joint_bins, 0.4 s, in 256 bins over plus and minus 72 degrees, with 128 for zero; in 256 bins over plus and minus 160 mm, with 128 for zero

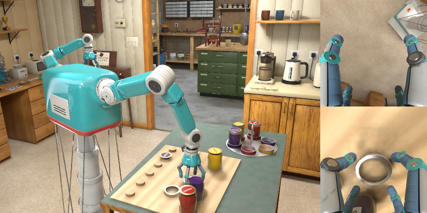R joints 4 115 -70 106 -63 24 -127, 148 -641 879, 0 0 -100, 32 -95 0, 82, tips 0 -48 123, 48 0 123, 0 48 124, -48 0 123. L joints 46 92 -16 112 -73 113 -52, 345 439 1200, 0 0 -100, 0 -100 0, 126, tips 0 73 123, 73 0 123, 0 -73 123, -73 0 123. Torso joints 524. Base. Camera -793 -1415 1645, 66 68 -33, 71 -70 -3

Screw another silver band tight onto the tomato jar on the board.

127 123 129 125 123 127 132 137 128 133 128 123 128 128 128 123 128 133 128 128 128 128 128 128 128 128 128 255 128 128 128 128 128 128 128 128 128 128 128 128 128 128 128 128
